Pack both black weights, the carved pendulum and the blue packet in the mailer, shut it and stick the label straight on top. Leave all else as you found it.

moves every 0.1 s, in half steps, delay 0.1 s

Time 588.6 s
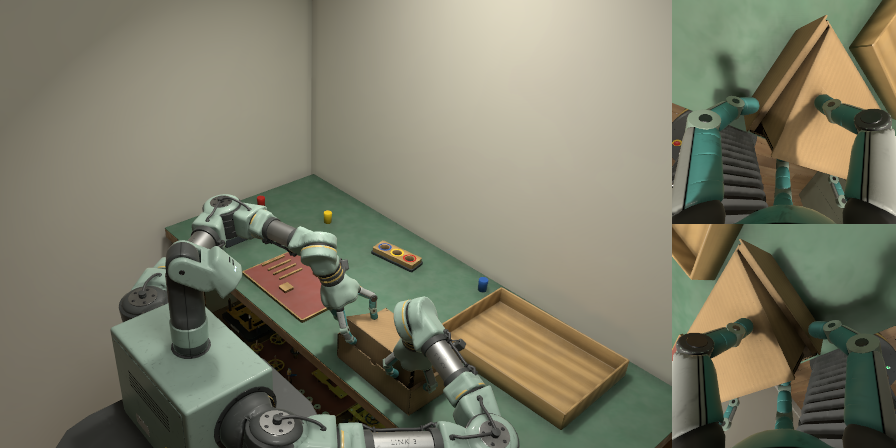C531 R554776549510592537453537420074t500452647i535520646m460524647e574741465 L521776588538593504586463534075t500548647i536480646m460474647e439725623

R490498489492500507500t500495499i508505500m492503500 L486498491492500507500t500505499i507496500m492499499
R490498489493500506500t500490499i510506500m491504500 L488498492492500507500t500510500i510494500m491496500
R491502491495500506500i506503500m497502500 L487502494495500506500i506497500m497499500
R489510491t500493500i506503500m497502500 L488510492496500505500t500508500i506496500m497498500
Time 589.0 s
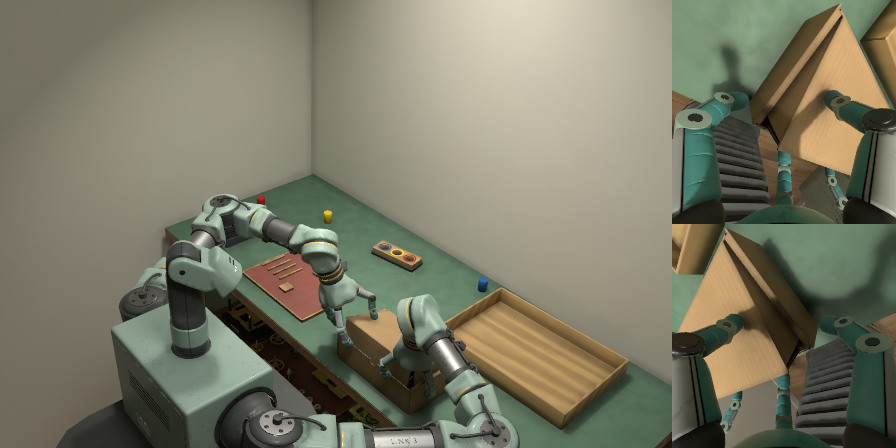C531 R552776547505594533451531418099t500440646i547527647m450529647e574740465 L518777587533594500588469536099t500559646i547473647m449471647e439725623

R489518491498500504500t500496500m499501500 L488518492498500504500m499499500
R489526491 L491526491
R493528492t500501500i501501500 L493530492t500499500
R495528496t500503501 L494528495t500498500
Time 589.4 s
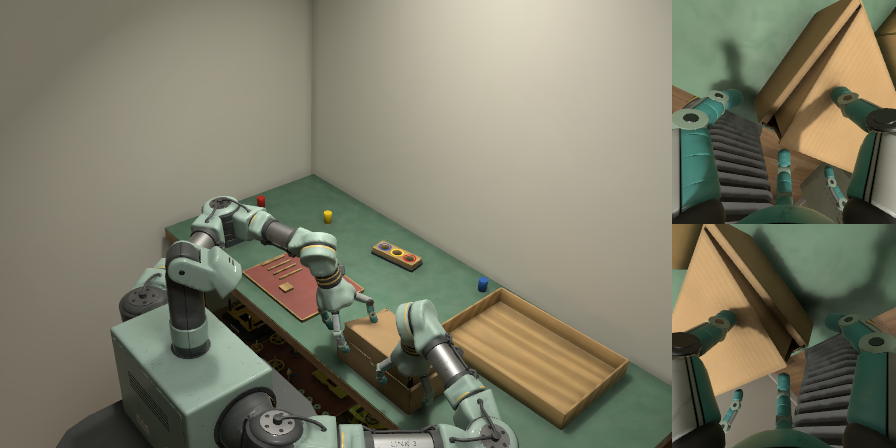C531 R551780545503595532450529418107t500434646i551529647m448530647e574742464 L517780586532595499589471536107t500565646i551470647m448470647e438726623

R497524497t500504501 L495524496t500497500
R496518498t500504501 L496518498t500496501
R497512497t500505501 L497512497t500496501
Lt500495501
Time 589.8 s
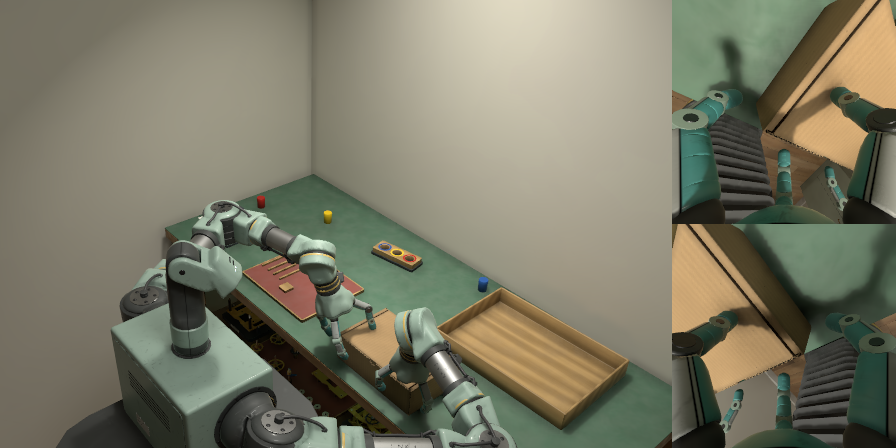C531 R550784545503595532450529418106t500436646i551530647m448530647e574745463 L516784585532595499589471536107t500564646i551470647m448470647e438729623

Rt500505500 Lt500495501
Rt500506500 Lt500494501
R498500499497500501500t500506500 Lt500493501
Rt500506500 Lt500493500
Rt500506501 Lt500492500
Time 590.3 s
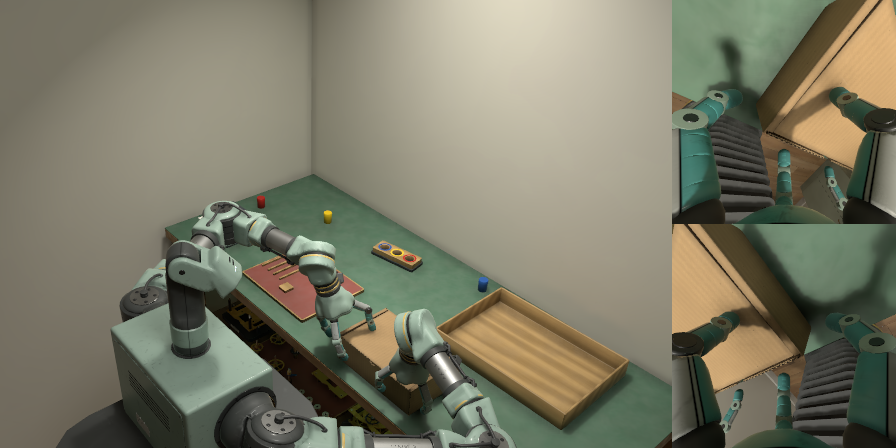C531 R550784545504595532451530418105t500438646i551530647m448530647e574745463 L516784585532595499588471536106t500563647i551470647m448470647e438729623

R497498497 L498498499i501500500
R497486497 L496486498
R497466497t500506500e501488507 L498468499
R501440498501502503500 L498440504501502498500
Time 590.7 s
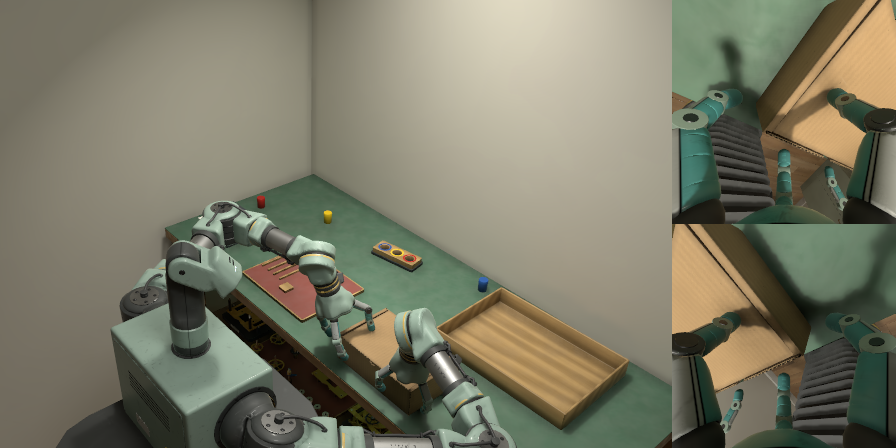C531 R550784545503595532451529418103t500440647i551530647m448530647e574745463 L516784585532595499589471536104t500560646i552470647m448470647e438729623

R506420496503504503500t500500499i499499500m501499500 L498422510504506495500t500501500i499501500m501501500
R519426491509510509500t500502500i493496500m507496500 L495424526512514488500t500498500i492504500m507504500
R532440484514516513500t500501500i497498500m504498500 L493440543522526481500t500499500i496502500m504502500
R543460478520522518500t500506500i492495500m509495500 L494460561530534474500i496502500m504502500
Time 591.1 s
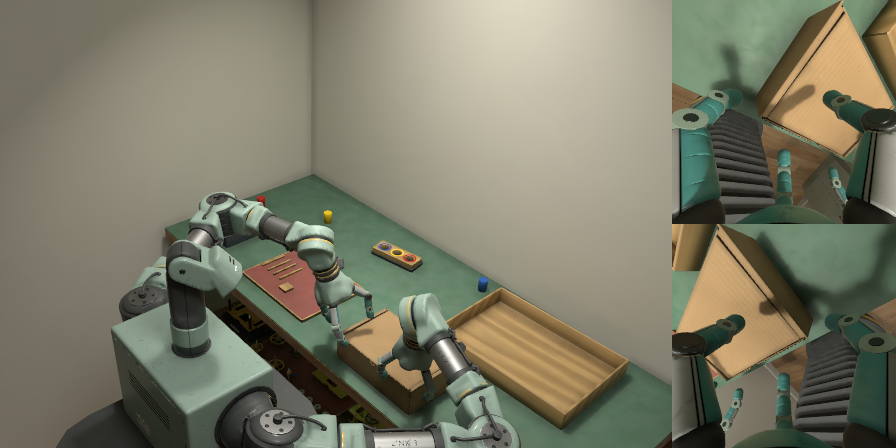C531 R552773545502594533448529420098t500444646i550529647m450529647e574740463 L516773587534594500589468532099t500556647i550471647m450471647e436722624

R550470477523524522500t500516499i481489498m519489498 L493470572534540469500t500489499i486508499m514508499
R553476476525526522500t500502500i497499500m502499500 L492476575535542468500t500499500i497502500m504502500
R554478474524526524500t500501500i499500500m499500500 L491476577536542466500t500499500i497502500m504502500
R554476474525526522500t500498501i505503501m495503501 L491476577536542466500t500497500i497502500m504502500
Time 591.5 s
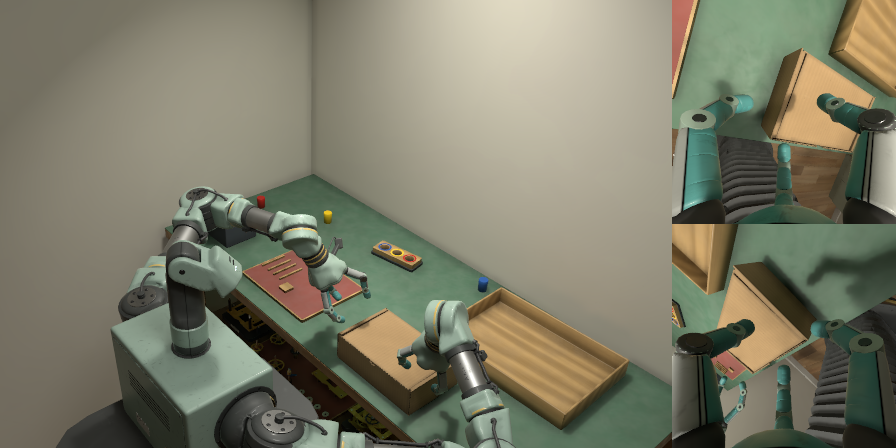C531 R561766541495588547432532434074t500453646i538522646m462522646e574745449 L515766601553584508585447500081t500551646i540477646m459476646e419723626

R554476474525526522500t500505500i498499500m502499500 L490478579536542466500t500489499i487507498m512507498
R553476476525528522500t500501500i499499500m502499500 L492478580537542467500t500497500i497502500m502502500
R553478476525528522500t500508499i488493498m512494498 L493480578535542468500t500495500i498501500m502501500
R553478476525526522500t500504500i497498500m503498500 L493478578535542468500t500496500i495503500m505503500
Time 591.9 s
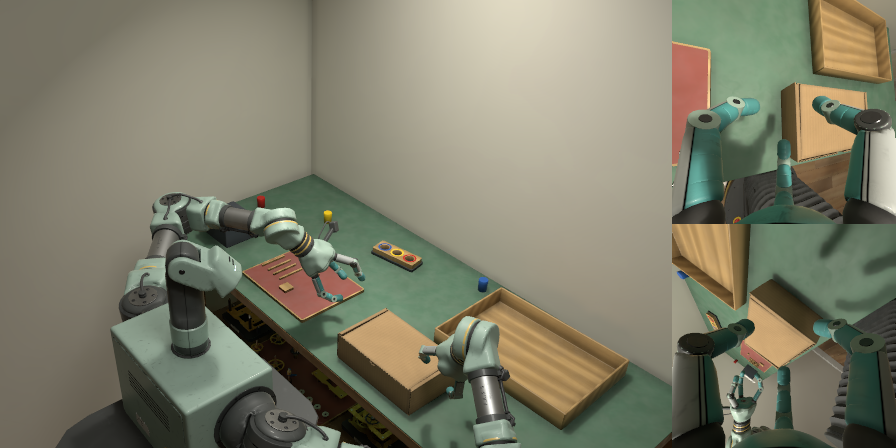C531 R570763537492580559419530449075t500455647i539523647m461523647e573749441 L515763613569572509570436470065t500544646i533481646m466480646e406727627

R554478474525526522500t500505500i496497500m504498500 L493476578535542468500t500489498i486508497m514508497
R551478475523524522500t500504501i498499501m502499501 L493478576535540468500t500497500i498501500m502501500
R548480478523524522500t500502500i497498500m503498500 L493478572532538469500t500497501i500500501m500500501
R542482480522522519500t500512497i485491496m515491496 L495480568531536470500t500498501
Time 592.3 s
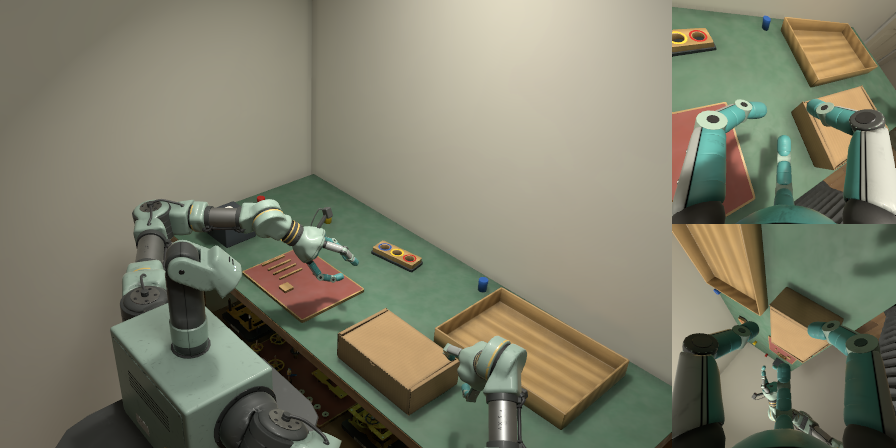C531 R579759534492569572409524467062t500460647i533519647m466520646e570754433 L514759627583555503546434441049t500537645i526485645m474485645e395732625

R540482481520520518500t500506500i496498500m504498500 L495482564528532473500t500496501i500500501m500500501
R532484484514516513500t500508499i492495498m508496498 L496484547523526478500t500497499i496502499m504502499
R521488488509512509500t500499501i504503502m496502502 L497488531516518485500t500491498i487507496m513507496
R510494493 L498492514509510491500t500498500i498502500m503501500
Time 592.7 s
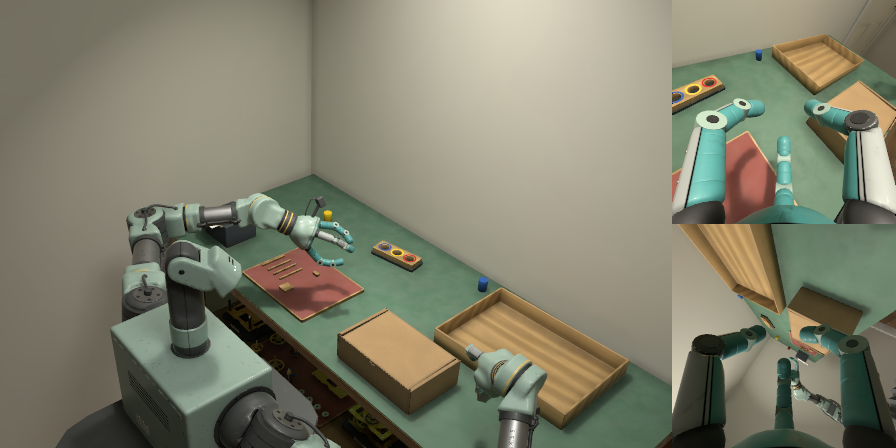C531 R587755531494559580403516481044t500469646i525514645m475515645e568757428 L514756639591541494522440423051t500534646i528484646m471483646e392736624

R502496496504502502500t500497501 L500494504504504495500t500501501i504498501m496498501
L499498497i507496502
R498498499i501500500 L499496497m496498501
hold
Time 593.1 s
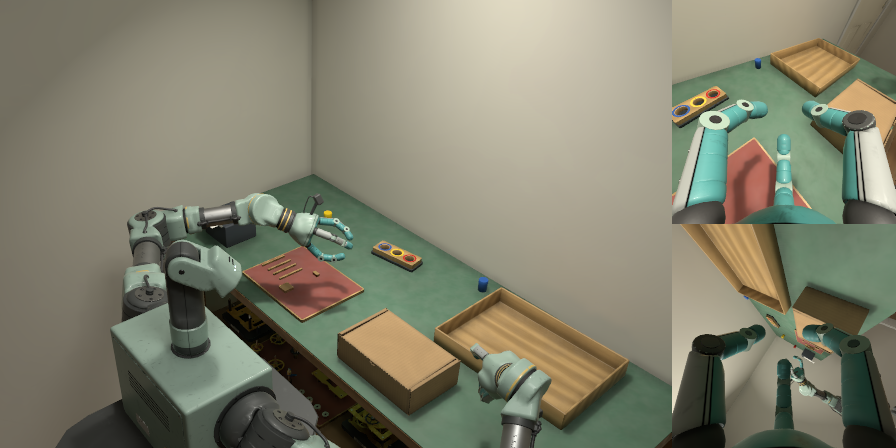C531 R588755530495557582402515484049t500467647i528517647m472516647e567758427 L514755641592538491516442420048t500532646i527485646m473484646e392738624

hold
hold
hold
L498496499
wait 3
B500501502
B502506512
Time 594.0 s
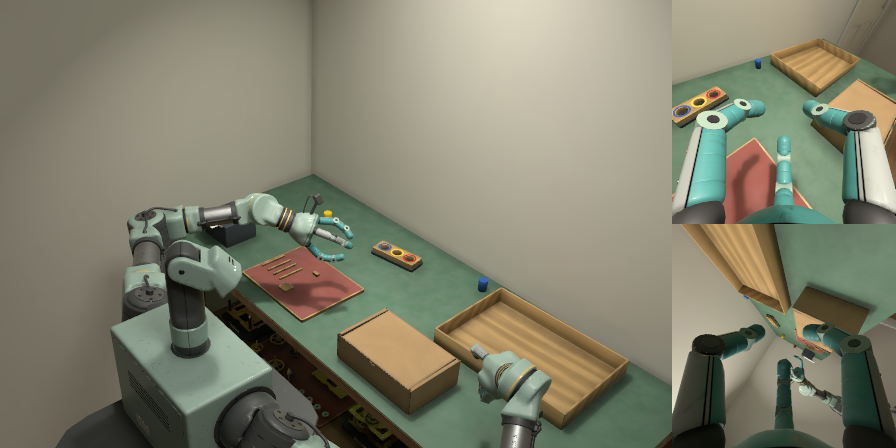C531 R588755530495557582402515484050t500467647i529516647m472516647e567758427 L514755641592538491516442420050t500533647i528484646m471483646e392738624

B504514527
B507523544
B508530557
B509535567
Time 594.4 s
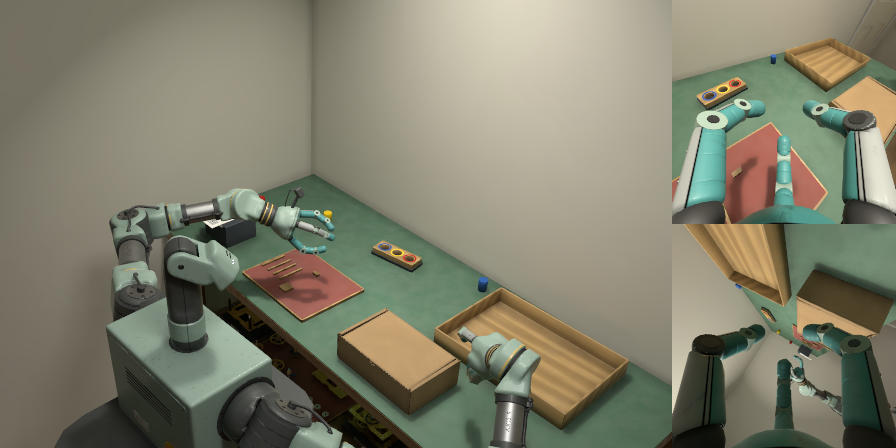C531 R579755554486557581405515473050t500467647i529516647m472516647e570758450 L493755655592538502525443422050t500533647i528484646m471483646e373738626

B510538573
B510539575
B509537572
B508533564
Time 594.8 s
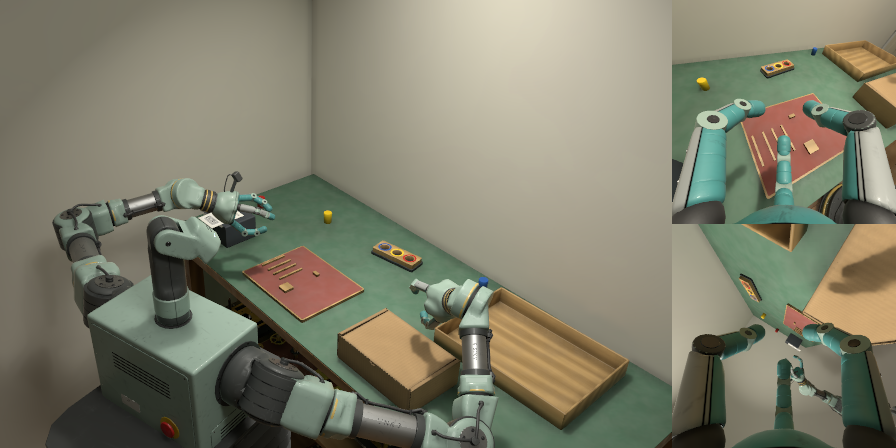C531 R558755591472557577411515456050t500467647i529516647m472516647e568758481 L454755675591538519539442428050t500533647i528484646m472483646e347738624

B508528554
B506521540
B503512523
hold
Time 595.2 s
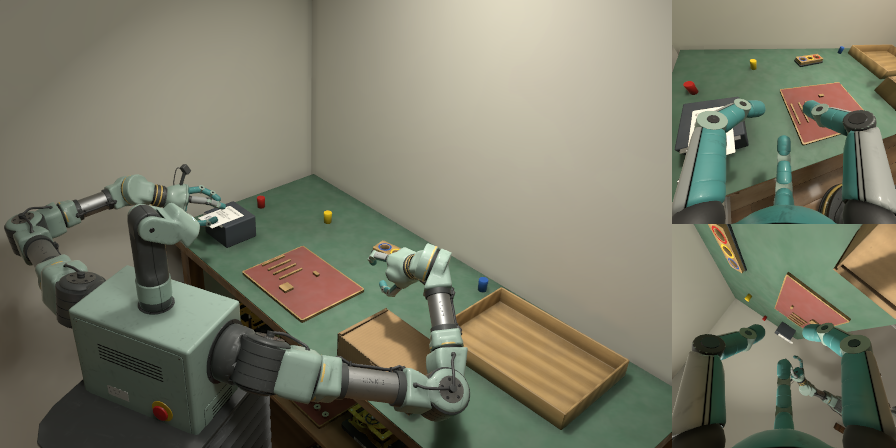C531 R536755617461558572419515444050t500467647i529516647m472516647e561758514 L421755685587538531549442435050t500533647i528484646m472483646e319738618

hold
hold
hold
hold
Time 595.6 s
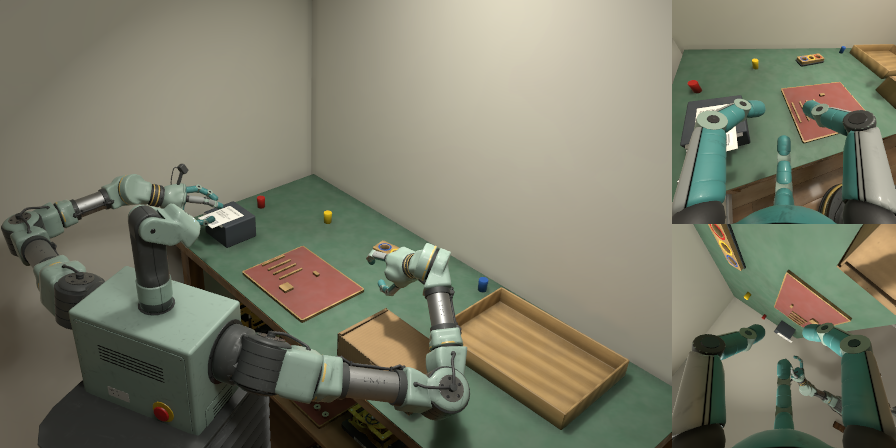C531 R537755616461557572418515444050t500467647i529516647m472516647e561758514 L422754684587538531549443434050t500533647i528484646m471483646e319738618

hold
hold
hold
hold
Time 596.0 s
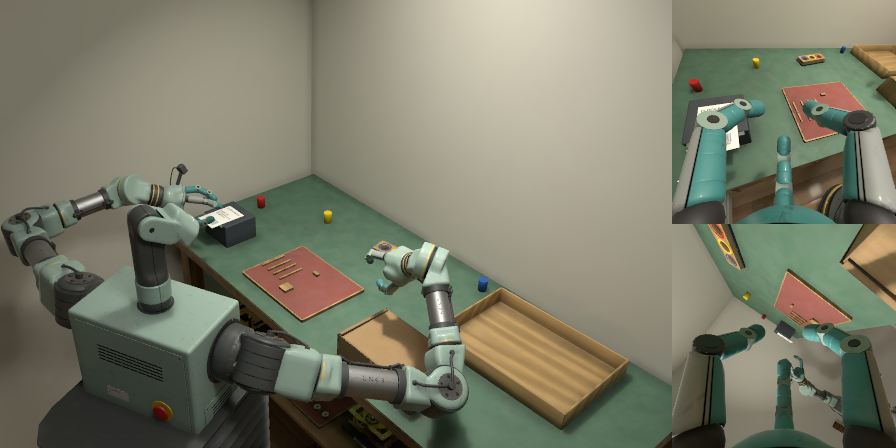C531 R536755617461557572419515444050t500467647i529516647m472516647e561758514 L421755685587538531549442435050t500533647i528484646m471483646e319738618

hold
hold
Rt500501500i499499500m501500500 L492504507
Rt500503500i497499500m503499500 L484510519t500495499i494503499m506503499
Rt500506499i492496498m508496498 L469524539t500497500i498501500m503502500
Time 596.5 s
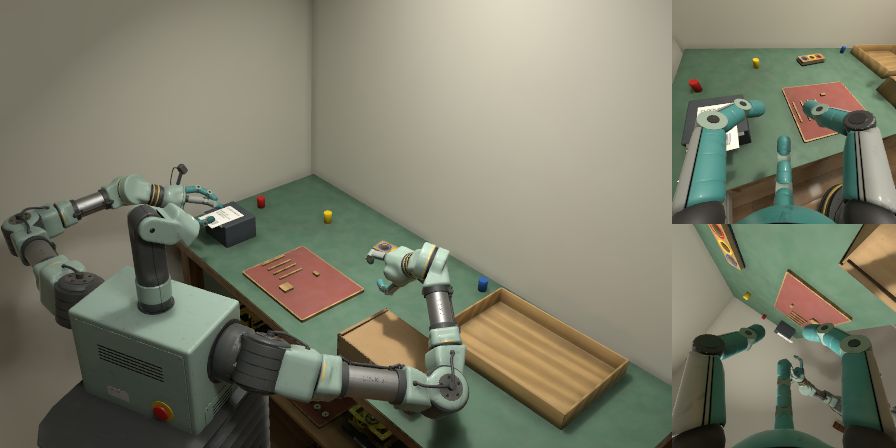C531 R537755617461557572418515444049t500468647i528516647m472516647e561758514 L421755685587538532549442435050t500533647i528484646m472484646e319738618

Rt500503500i497499500m502498500 L457536555t500494499i492504498m508505498
Rt500506498i493496498m506496498 L448544569t500485495i481511492m519511492
Rt500513496i485491494m515491494 L448548571t500496501i497502501m503501501
Rt500501500i499499500m501500500 L454550562t500498500i498501500m502501500
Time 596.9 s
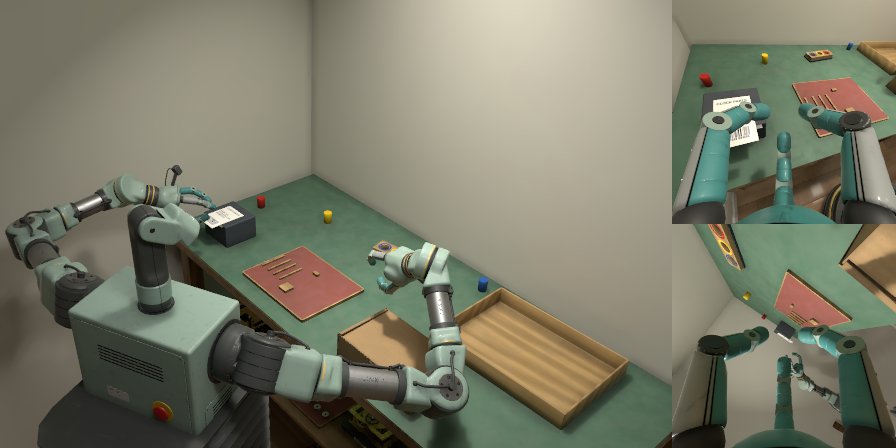C531 R537755616461557572418515444038t500472646i523514646m477513646e561758514 L415761694587538531549442435030t500524645i519489644m481489644e321742619

Rt500507498i491495497m509495497 L459550551t500494498i494504498m507504498
Rt500498503i504502504m496502504 L470550537t500500501i501500501m499500501
Rt500502500i498499500m502499500 L478552525t500496499i496503499m504503499
Rt500511496i487492493m513492493 L486548516t500504502i504498503m496498503
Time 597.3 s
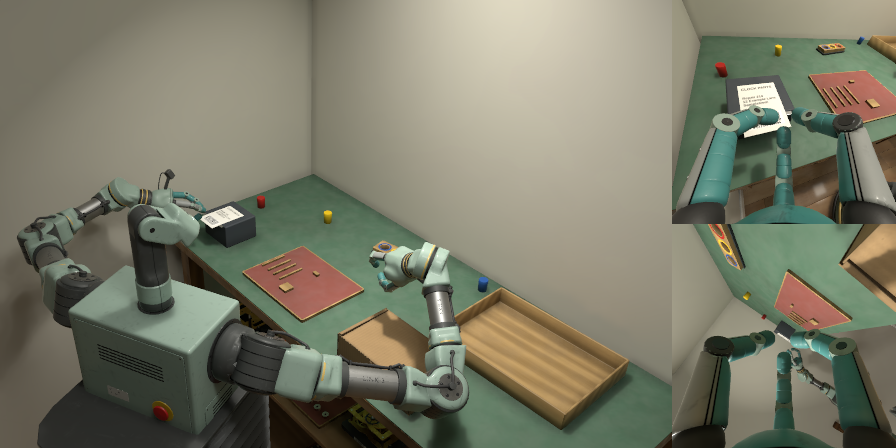C531 R537755617461557572419515444020t500480644i514509644m485509644e561758514 L407770704587538531549442434016t500518644i513492643m487493643e326747622

Rt500500501i500500501m500500501 L491542511t500496499i495503499m505503499
Rt500504499i494497498m506497498 L493530506t500502502i504497503m496497503
Rt500495503i508504505m493504505 L495518502t500499500i499500500m501500500
Rt500503499i498498499m503499499 L498508499t500503502i505497502m495497502
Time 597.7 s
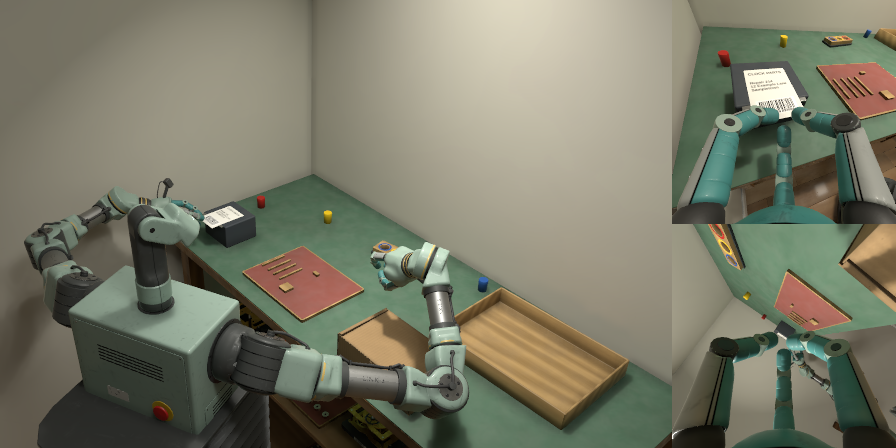C531 R537755617461557572419515444012t500483645i511506643m489506643e561758514 L405778707587538531549442435017t500518645i514492645m487493645e328751622

Rt500497502i506503503m494503503
hold
hold
L509498504
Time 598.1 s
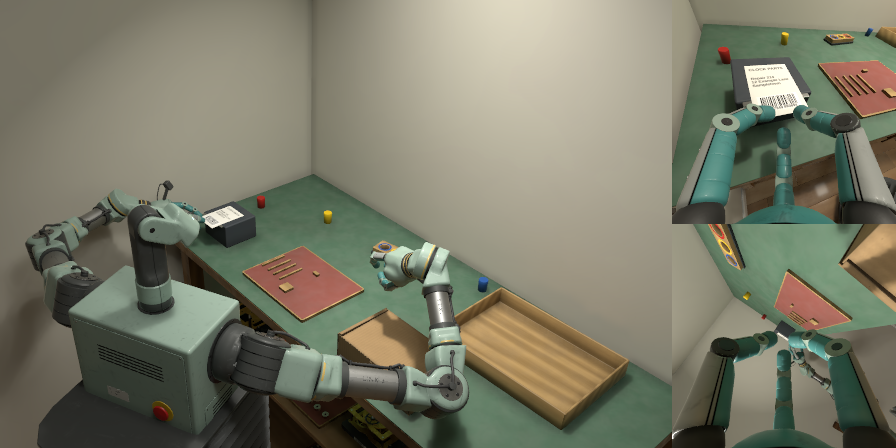C531 R537755617461557572419515444020t500481646i515508646m485509646e561758514 L405780707587538531549442435026t500521647i518490646m483490647e329752622

L518500508
L527502513
L530502512
L526500510
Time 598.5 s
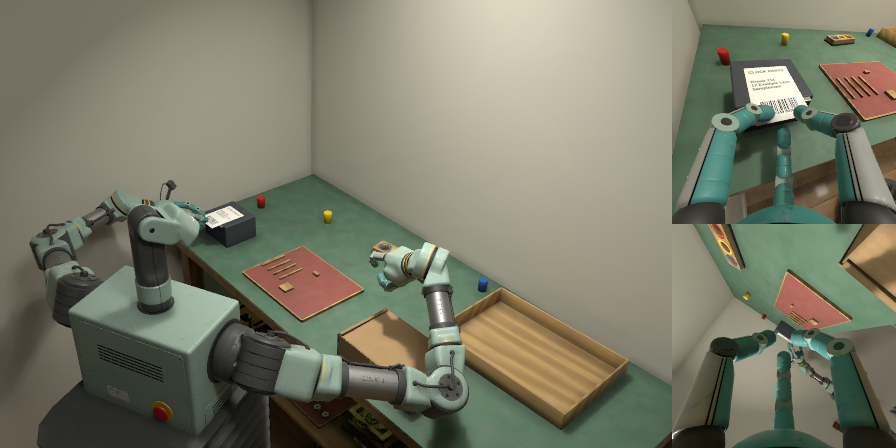C531 R537755617461557572418515444022t500481646i516509646m484509646e561758514 L407780709587538531549442435026t500521647i518489646m482490647e332752624

L517498506500500500500
hold
hold
hold
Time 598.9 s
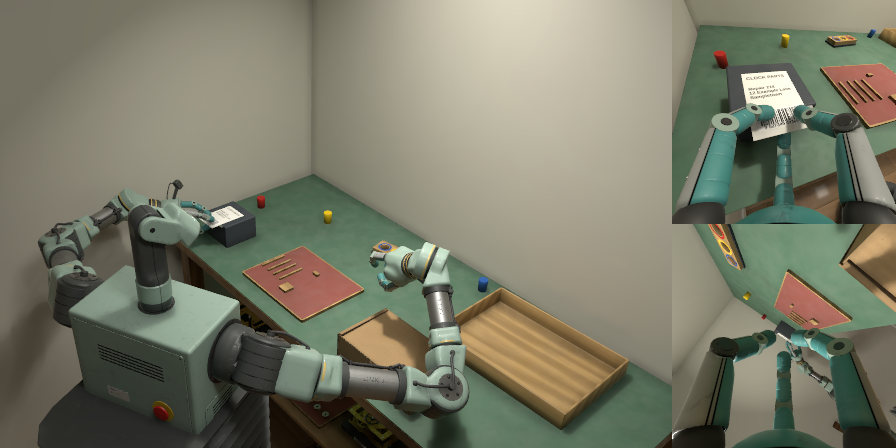C531 R537755617461557572419515444022t500481646i516509646m484509646e561758514 L411781710587538531549442435026t500521647i518489646m482490647e335753626

Lt500494500i496502500m504503500
hold
Lt500494500i496503500m505503500
Lt500494500i496503500m505503500
Lt500494500i496503500m505503500
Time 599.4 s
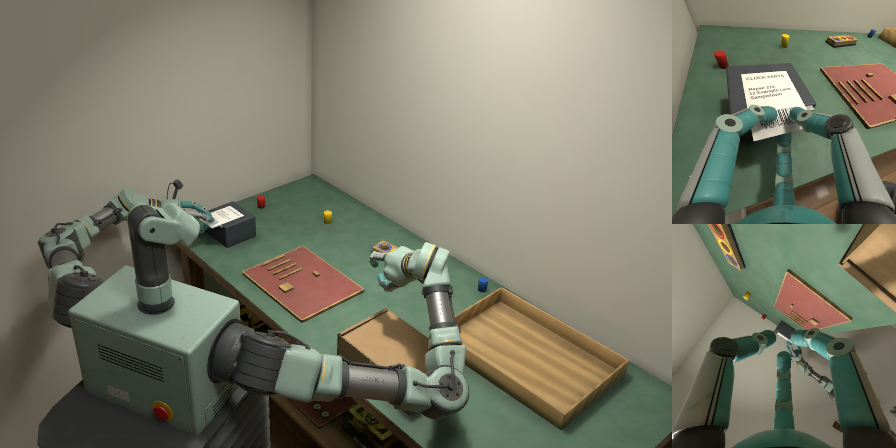C531 R537755617461557572419515444022t500481646i516509646m484509646e561758514 L411781710587538531549442435017t500515647i515491647m486492647e335753626

Lt500494500i495502500m505503500
Lt500494500i495502500m505503500
Lt500494500i495502500m505503500
L501498498t500499499i494503499m506503499
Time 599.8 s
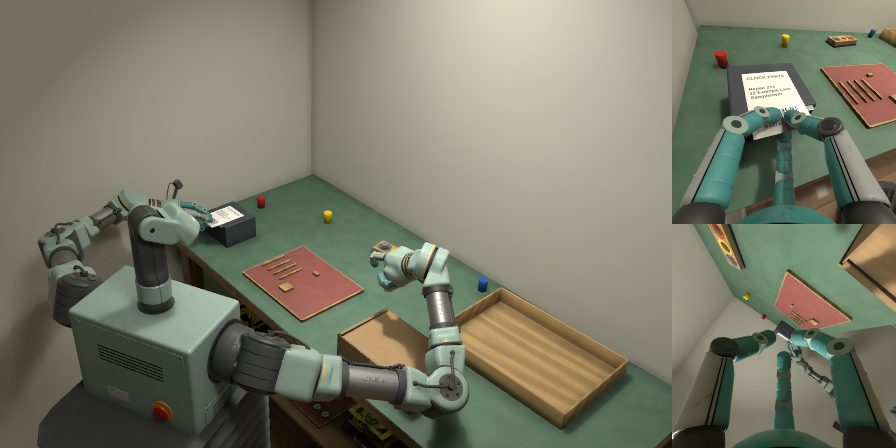C531 R537755617461557572419515444022t500481646i516509646m484509646e561758514 L411781710587538531549442435006t500508647i511494647m490495648e335753626

Li493503499m502501499
Lt500491495i490504494m511506493
Lt500478488i477510483m525514481
Lt500470480i466516469m536520467
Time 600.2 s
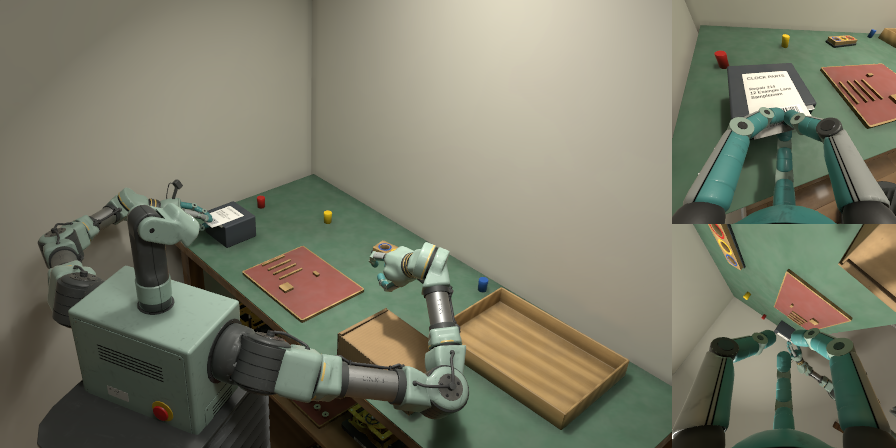C531 R537755617461557572419515444022t500481646i516509646m484509646e561758514 L411781711587538531549442435002t500507647i509498648m491496648e335753626

Lt500469477i464518465m537522463
L498498499i465518466
L498492499499500502500m535522464
L498478499498500504500
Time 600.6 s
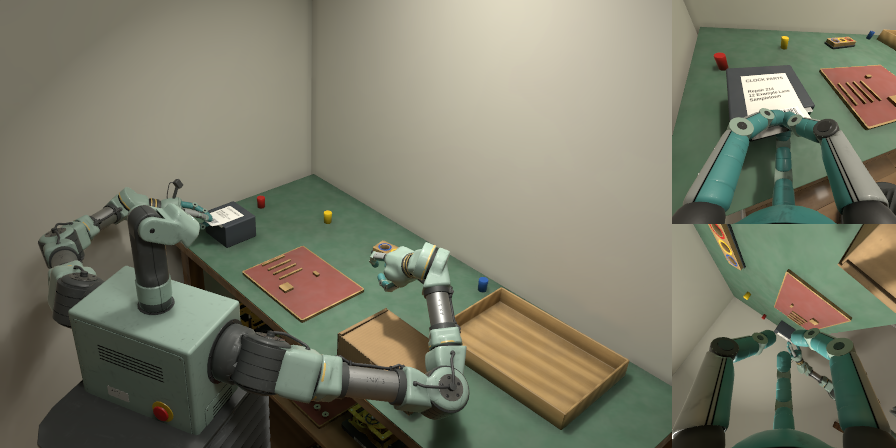C531 R537755616461557572418515444022t500481646i516509646m484509646e561758514 L411780710587537531548442434000t500504646i507498646m494495647e335753626

L498458499
L501436498497500505500
L505420498495500506500
L521418488494500508500t500475482i471516474m530520472
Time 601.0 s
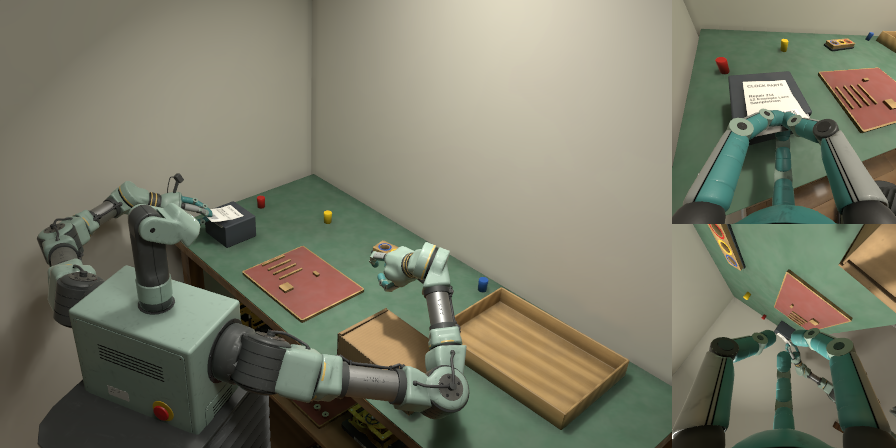C531 R537755617461557572418515444022t500481646i516509646m484509646e561758514 L412775711587540531549442435000t500504646i506497646m494495647e335749626

L542430475495500506500t500479486i475514479m526518478
L567452456496500505500
L588472437m526518477e499476502
L601486423499502502500e505482504
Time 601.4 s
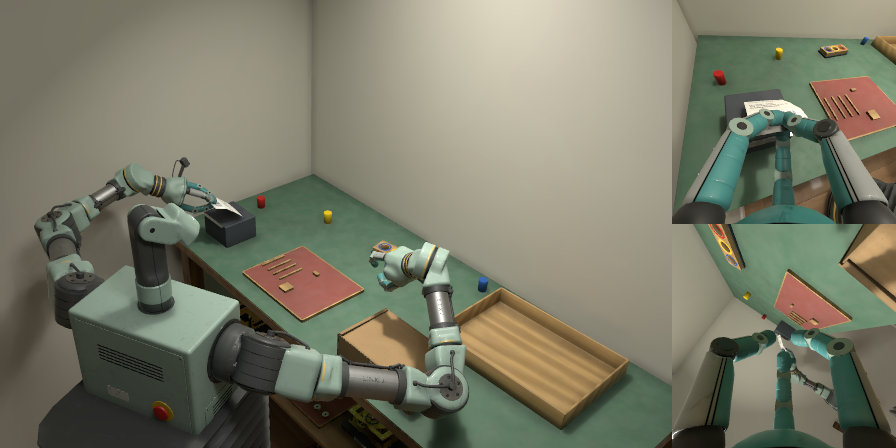C531 R537755617461557572419515444022t500481646i516509646m484509646e561758514 L418763707585544529552442437000t500504646i506497646m494495647e334741628

L608492418
L612494415
L614494416
L614494416
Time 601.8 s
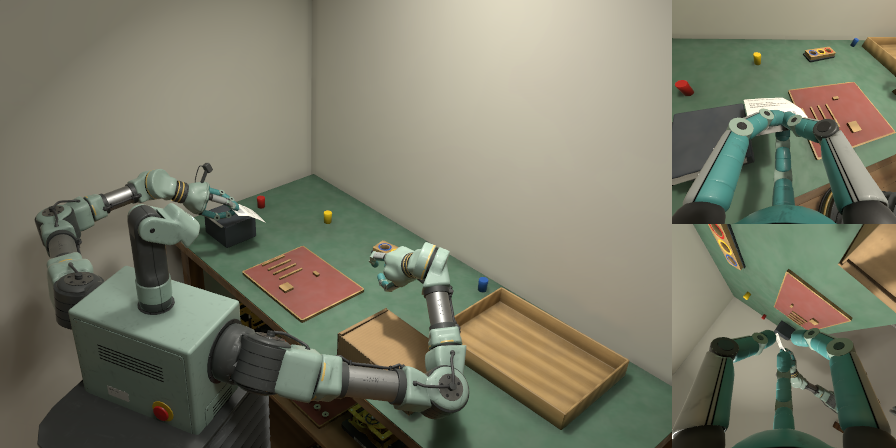C531 R537755616461557572419515444022t500481646i516509646m484509646e561758514 L437761694585545529552442437000t500504646i507497646m494495647e335738628

L612494415
L612494415
L612494415
L612494415
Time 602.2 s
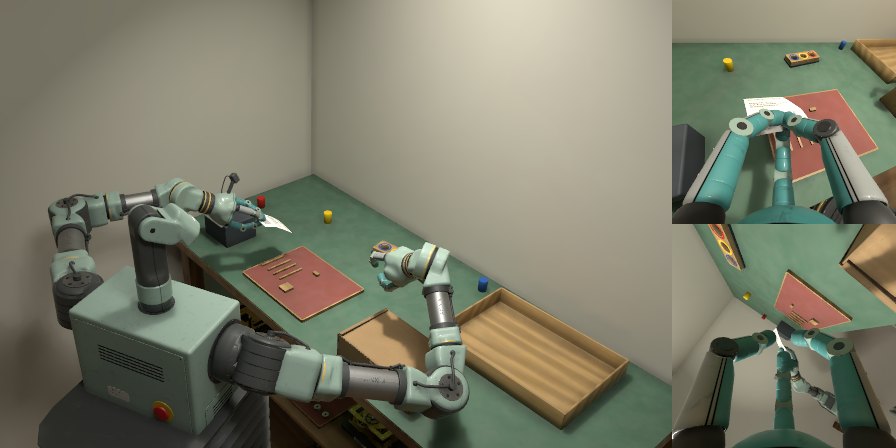C531 R537755617461557572418515444022t500481646i516509646m484509646e561758514 L457761679585545528552442437000t500504646i507497646m494495647e343734632

L611494417500502500500
L611494417
L611494417
L602496422e602512512
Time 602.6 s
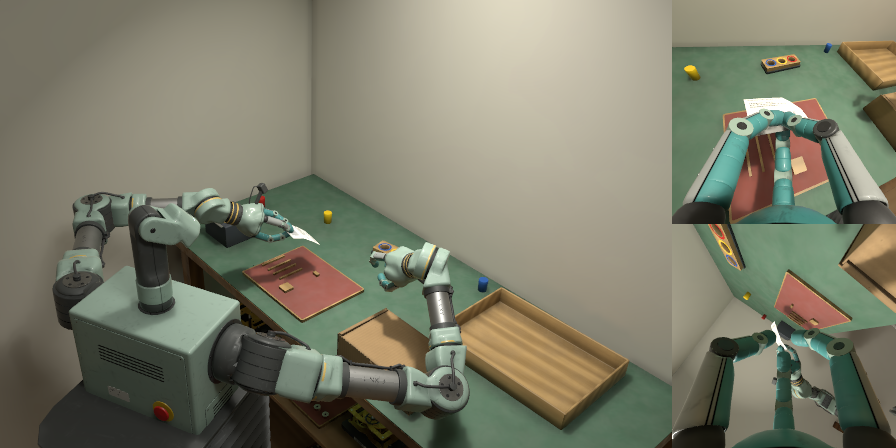C531 R537755616461557572418515444022t500481646i516509646m484509646e561758514 L477760665585545528551443436000t500504646i507497646m494495647e358734636

L593494428
L572496443
L552496460
L528496478
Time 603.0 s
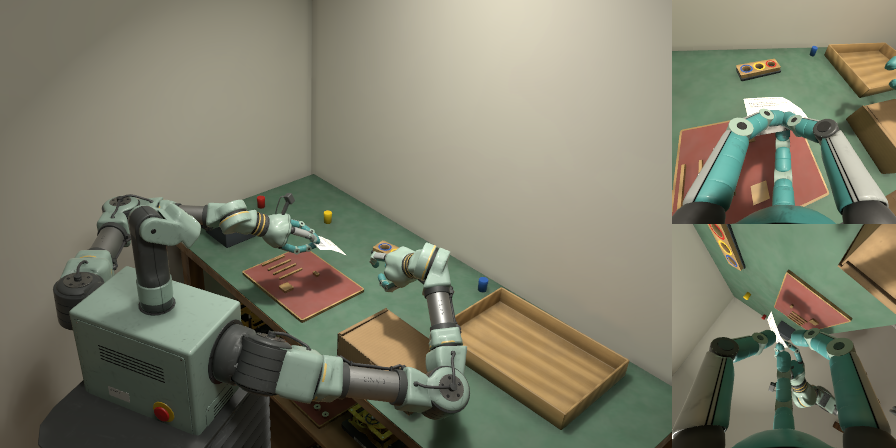C531 R537755616461557572418515444022t500481646i516509646m484509646e562758514 L496760651585545528551443436000t500504646i507497646m494495647e377736638

hold
L500496496
hold
hold
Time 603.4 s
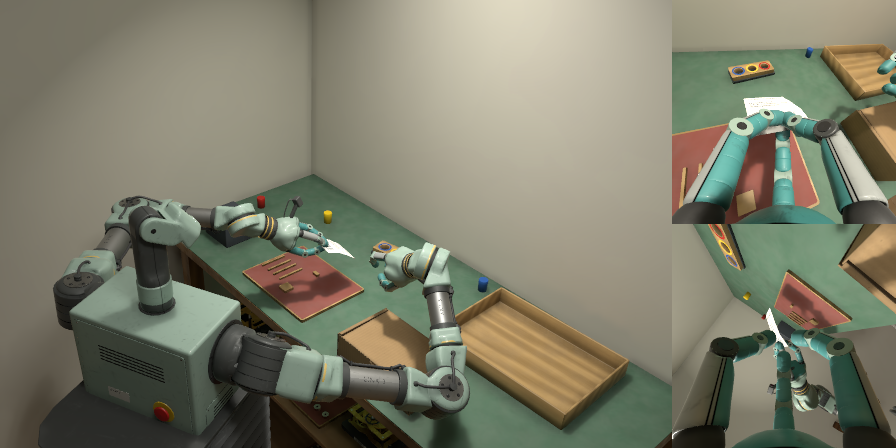C531 R537755616461557572418515444022t500481646i516509646m484509646e562758514 L499760649585545528551442436000t500504646i507497646m494495647e378736638

hold
hold
L496498500
hold
hold
